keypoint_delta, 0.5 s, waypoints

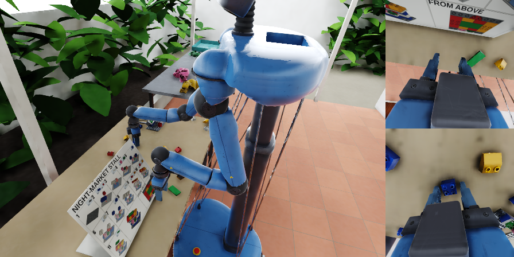R -324 877 1144, 0 100 -1, -47 0 88, 48. L -102 811 683, 0 100 0, 28 0 96, 50. Base. Camera 898, 3 55 83, 100 -5 0

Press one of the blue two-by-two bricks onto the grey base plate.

R500501500478499542523499457 L500500500 B500500500
